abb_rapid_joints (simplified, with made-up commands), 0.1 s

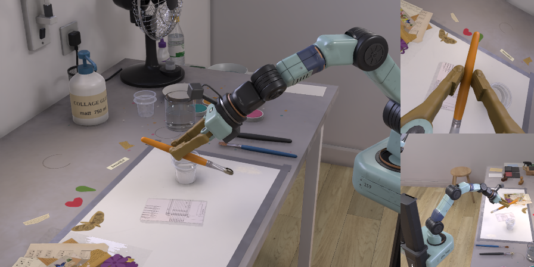R joints 20 32 78 -41 30 -126, 501 -238 129, 54 -54 -64, -71 -70 0, 13. Torso joints 534. Camera 1113 558 671, -57 -68 -45, -76 65 -1
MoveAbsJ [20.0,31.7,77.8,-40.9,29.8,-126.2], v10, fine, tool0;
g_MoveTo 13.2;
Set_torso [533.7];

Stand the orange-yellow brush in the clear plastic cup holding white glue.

MoveAbsJ [20.7,29.6,81.9,-60.9,28.4,-105.5], v800, fine, tool0;
g_MoveTo 7.4;
